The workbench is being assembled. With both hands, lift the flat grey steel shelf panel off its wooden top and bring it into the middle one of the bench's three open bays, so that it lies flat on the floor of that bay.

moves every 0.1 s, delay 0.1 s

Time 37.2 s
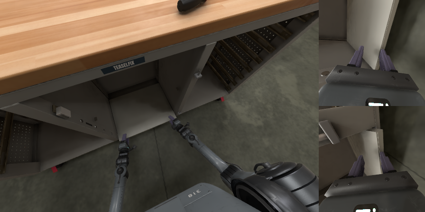C565 R523732323454554570521584449047e587648223 L428731283484554583522584450047e450649166

R490497523 L490497523
R490496523 L491495522
R492495519 L493496518
L494497513
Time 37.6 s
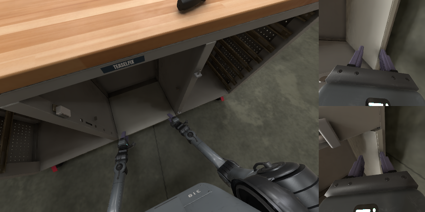C566 R521732328454555570521583449047e584649227 L426732288484555582522583449047e448650171

hold
R497498507
hold
R498498505501500500509 L498498505501500501509
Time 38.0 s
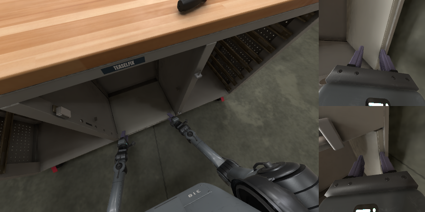C565 R520732329454554570521584449047e584649228 L426731290484554582522583449047e448650171

R499497502 L500497502
R500494498500500500540 L502494498500501500540
R505490489498500499540 L505490489498501499540
R510485478496500499540 L509485477496500498540
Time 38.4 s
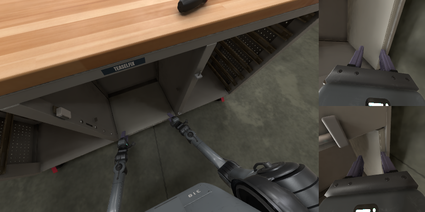C565 R521730328454555570521583449058e585649226 L426729289484555582521583449051e448650169

R514482468495500498528e521491470 L514482467495500498535
R516479463494499498500e522488467 L516480463494500498500
R514478466494500498500e522486470 L514478466495500498500
R511479472495500498500e520486474 L512479472495500498500
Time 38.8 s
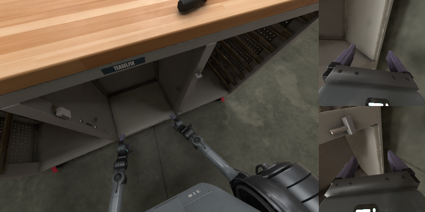C565 R527721315456562565524578442093e594645214 L432721275486562577524578442093e451646155

R508483480497500498500 L509483481496500498500
R505489488498500499500 L505489488
R503494494 L503495494499500500500
L501498498
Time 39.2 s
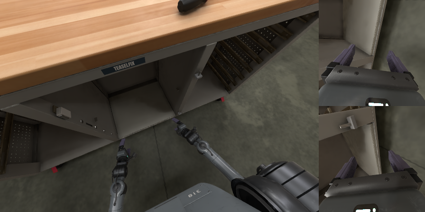C565 R530715306457566562525575438093e601640205 L435715266487566574525575439093e453641144

R500500500
hold
hold
hold
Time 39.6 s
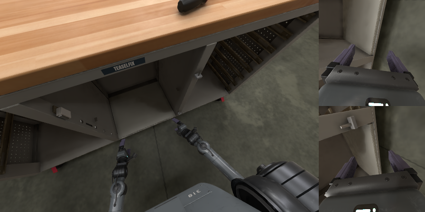C565 R530714306457566562525575439093e601640205 L436714266487566574525574438093e453641143

hold
R500501499 L501501499
hold
hold
hold
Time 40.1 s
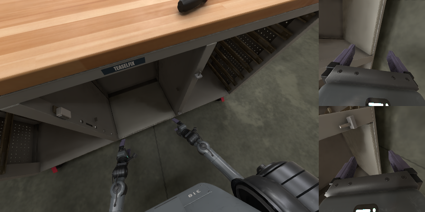C565 R530715306457566562525575439093e601640205 L436715266487566574525574438093e453641143

hold
hold
hold
hold
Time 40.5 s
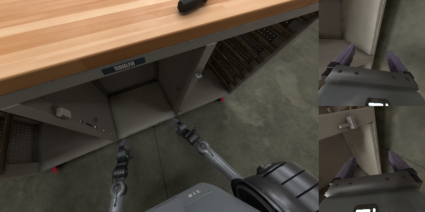C565 R530715306457566562525575439093e601640205 L436715266487566574525574438093e453641143

hold
hold
hold
hold
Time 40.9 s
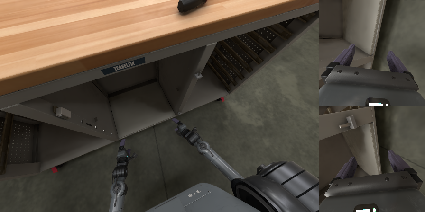C565 R530715306457566562525575439093e601640205 L436715266487566574525574438093e453641143

done
